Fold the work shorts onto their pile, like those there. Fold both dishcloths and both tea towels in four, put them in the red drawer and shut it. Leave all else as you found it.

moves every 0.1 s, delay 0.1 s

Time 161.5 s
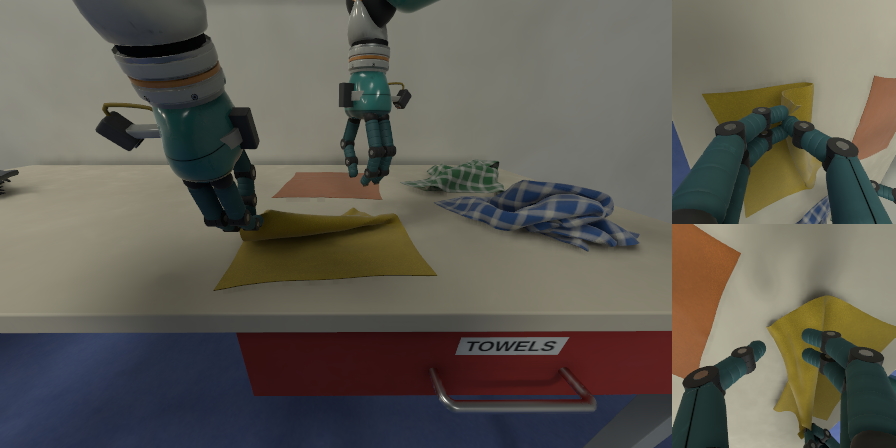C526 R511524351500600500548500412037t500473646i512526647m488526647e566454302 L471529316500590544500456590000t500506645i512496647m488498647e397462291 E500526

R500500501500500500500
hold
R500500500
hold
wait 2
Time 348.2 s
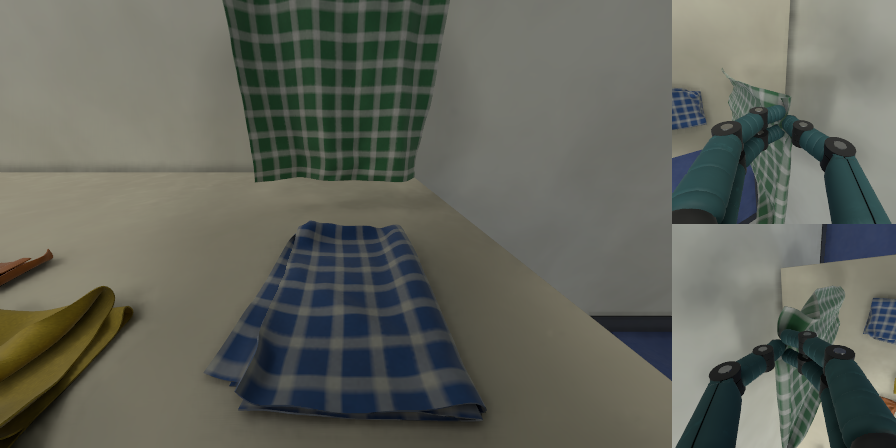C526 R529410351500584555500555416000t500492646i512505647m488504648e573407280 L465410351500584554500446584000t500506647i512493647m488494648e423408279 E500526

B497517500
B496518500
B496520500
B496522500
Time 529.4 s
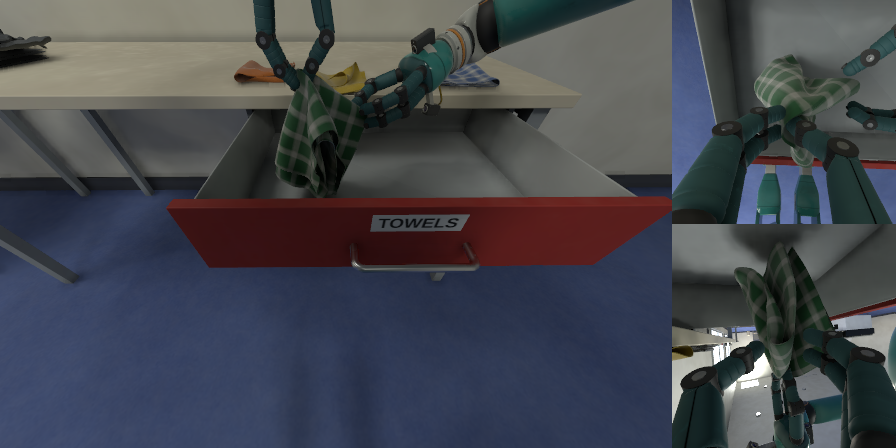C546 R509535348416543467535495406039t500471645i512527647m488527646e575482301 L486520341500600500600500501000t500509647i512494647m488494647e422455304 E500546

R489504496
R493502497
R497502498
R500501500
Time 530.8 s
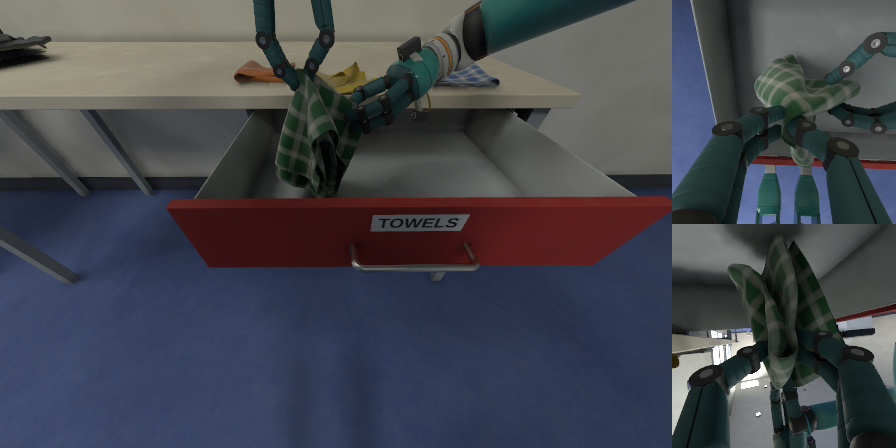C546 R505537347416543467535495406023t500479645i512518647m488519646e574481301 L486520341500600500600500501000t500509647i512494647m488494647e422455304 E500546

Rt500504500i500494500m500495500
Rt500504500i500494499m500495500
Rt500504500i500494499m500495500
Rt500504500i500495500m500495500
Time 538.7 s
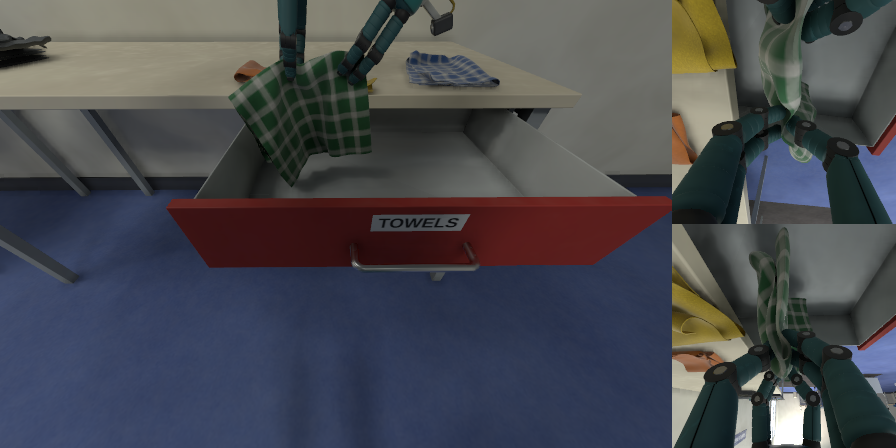C546 R505523359442581503501504400000t500488647i512504648m488506648e581445302 L481522359487599503507504400000t500509647i512494647m488494647e434456306 E500546

R501520501505500501500 L501520500505500501500
R505524495506500500500 L504523495506500501500
R506524492507501500500 L506525492507500500500
R507524490507501500500 L507525490507501499500
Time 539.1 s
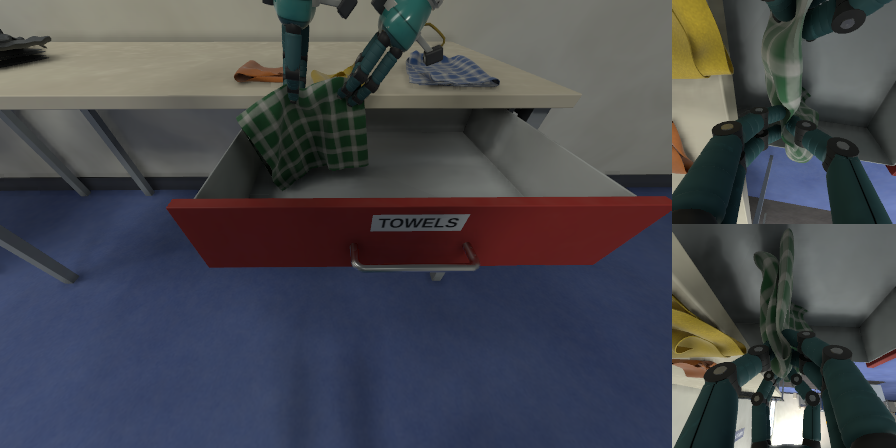C546 R506534358442581510501513401000t500488647i512504648m488506648e582451302 L482532358485598512507513401000t500509647i512494647m488494648e433461305 E500546

R507523488506500500500 L507522488506501498500
R507521487505500500500 L507521487505500498500
R507521485504500500500 L507520485505500498500
R508518485504500500500 L507518484504501498500
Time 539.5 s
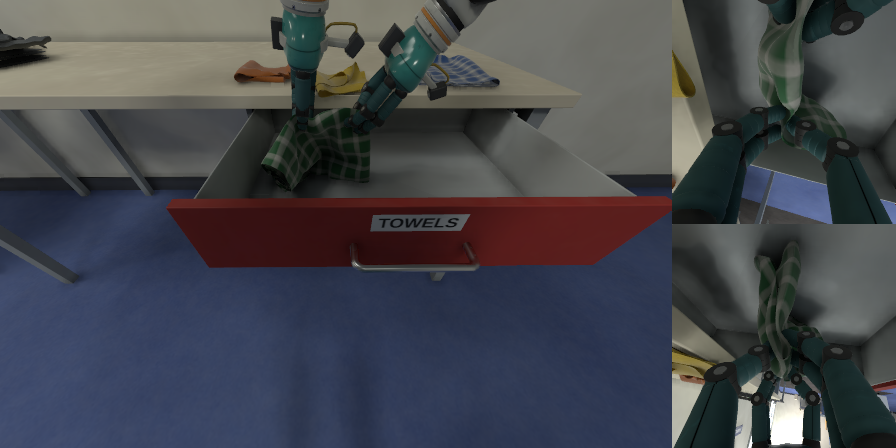C546 R509544353442580516501521402000t500488647i512504648m488506648e587453301 L485542353488597521506522403000t500509647i512494647m488494648e429466305 E500546

R506513487504500500500 L506513487503501498500
R504509491 L504509491502500498500
R502504496501500500500 L502504496
L500501499
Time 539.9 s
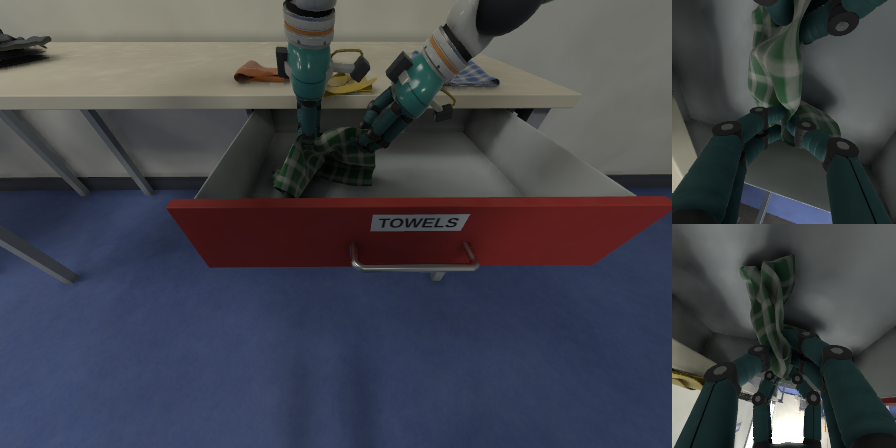C546 R511548349442579520501525403000t500488647i512504648m488506648e589454300 L487546349490597524506525403000t500509647i512494647m488494648e428468304 E500546

hold
hold
R503502497 L503503497501500499500
R506505494501500500500 L506506495502501498500e501500500
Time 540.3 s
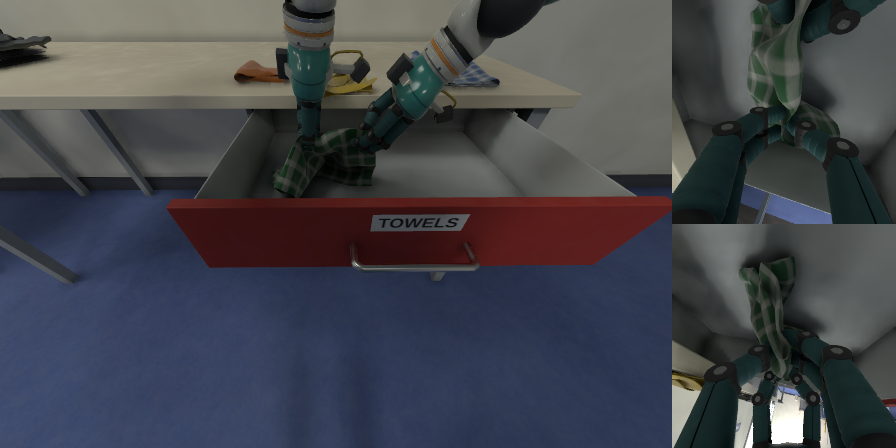C546 R512548348442579520501525403000t500488647i512504648m488506648e589453300 L487547348491596525507525403000t500509647i512494647m488494648e427468304 E500546

R510508491502500500500 L510509491502501497500
R513510489502500500500 L513510489502501496500
R514512487502500500500 L513513487502501496500
R514510488503500500500 L513513488502501496500
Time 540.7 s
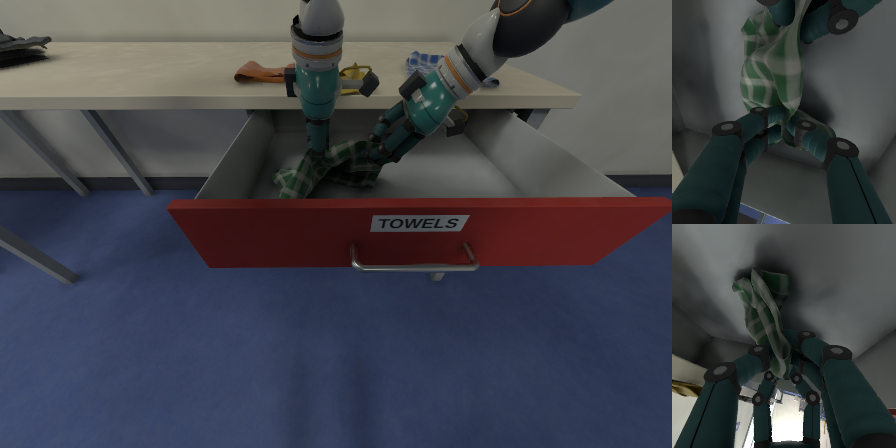C546 R517553344442578522501528404000t500488647i512504648m488506648e593454298 L492552343496596528507528404000t500509647i512494647m488494648e428471304 E500546

R513511488 L514513488502501497500
R513512488 L513513487501501498500
R513512487 L513513487
R513511488 L512512488
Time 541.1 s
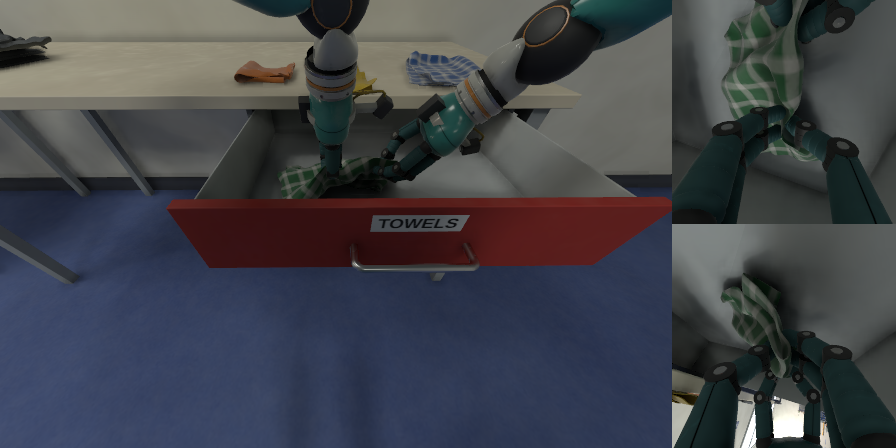C546 R523557338442578523501530404000t500488647i512504648m488506648e597456296 L499557338500596529506529405000t500509647i512494647m488494648e431475303 E500546

R510509491 L509509491
R506506494 L506506494
L503503497
R501501499
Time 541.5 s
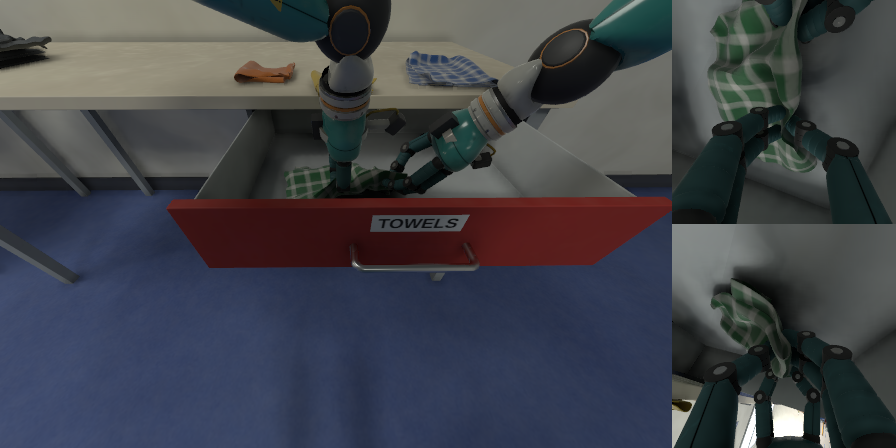C546 R526560335442578523501530404000t500488647i512504648m488506648e600458294 L501560335500596529506529405000t500509647i512494647m488494648e433477303 E500546

hold
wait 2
R500502498 L500503498
R500504496 L500506496
R500507494 L500509494
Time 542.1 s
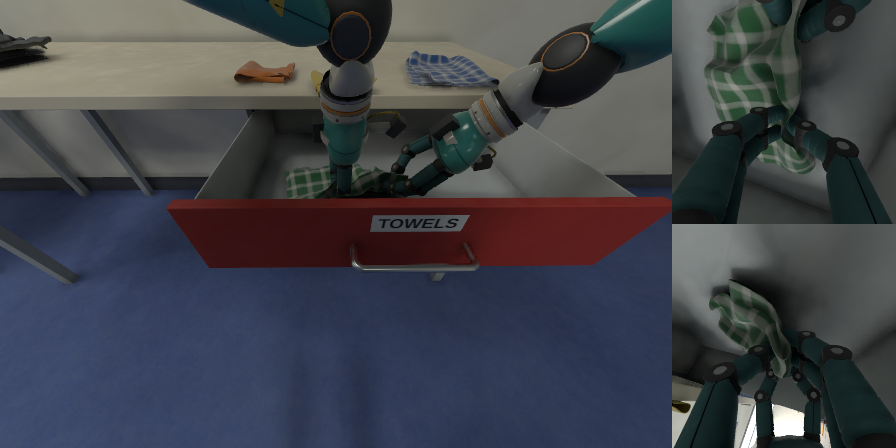C546 R526561334442578523501529404000t500488647i512504648m488506648e600458294 L501561334500596529506529405000t500509647i512494647m488494648e433478303 E500546

R500509493499500500500 L500510493499500500500
R500510492 L500512492
R500509493 L500512493
R500507494 L500509494
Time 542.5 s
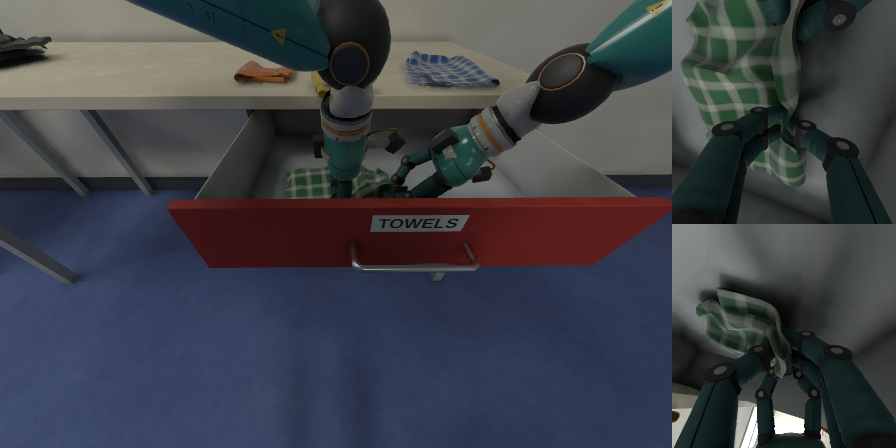C546 R526565331442578523501528404000t500488647i512504648m488506648e600461294 L502566331500596528506528404000t500509647i512494647m488494648e434481302 E500546

R500504496499500500500 L500505496
R500502498 L500503498499500500500
hold
hold
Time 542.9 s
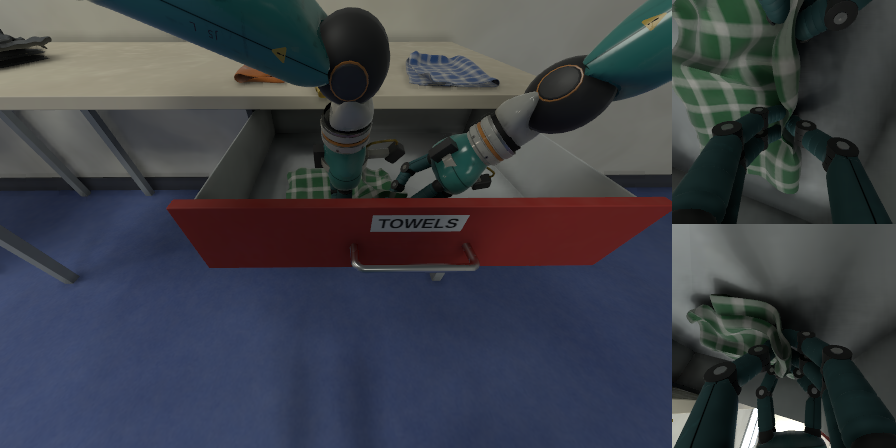C546 R526567330442578522501528404000t500488647i512504648m488506648e600461294 L502568330500596528507527404000t500509647i512494647m488494648e434482302 E500546

R500500500
hold
R500500500498500500500t500507496i500496497m500497497 L500500500498500500500t500492495i500504497m500504497
R500500500496500500500t500497498i500509498m500508498 L500500500496500500500t500504498i500493499m500493499
R500500500495500500500t500489499i500517499m500515499 L500500500495500500500t500513498i500485499m500485499
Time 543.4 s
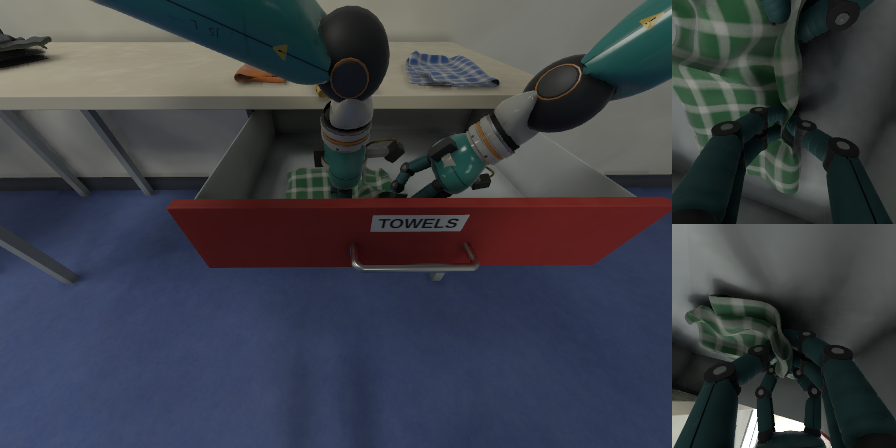C546 R526567330442579520501525403002t500488645i512506647m488508647e600462294 L502568330500597524507524403000t500510646i512493646m488492647e434482302 E500546

R500500500495500500500t500488500i500517499m500516500 L500500501495500500500t500515499i500483500m500484500
R500500500495500501500m500511500 L500500501495500500500t500511500i500489500m500489500
R500500500494500501500i500505500m500504500 L500500500494500500500t500504500m500496500
R501501500494500500500t500499500 L500500499494500500500m500499500
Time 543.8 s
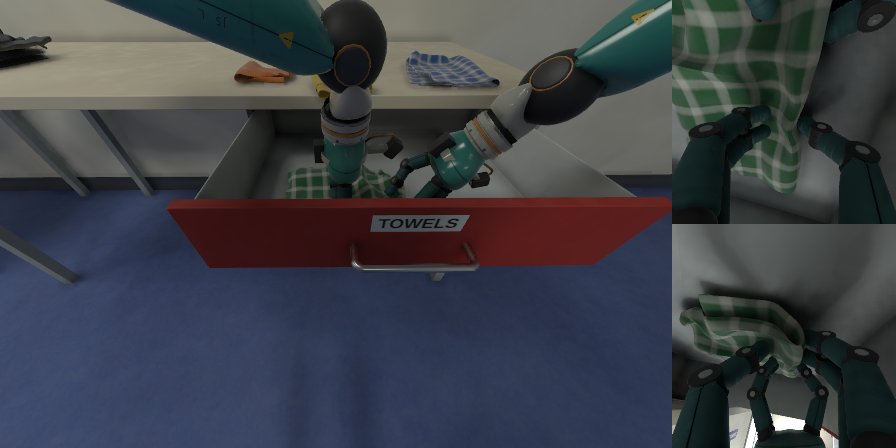C546 R526567329441580513501517401029t500476645i512522646m488523646e601465293 L502568330500599516507516402029t500524645i512478646m488478646e435482302 E500546

R500500501495500500500 L500500500495500500500
R500501500495500500500 L500501500495500500500
R500501500495500500500 L500501500495500500500
L500500500
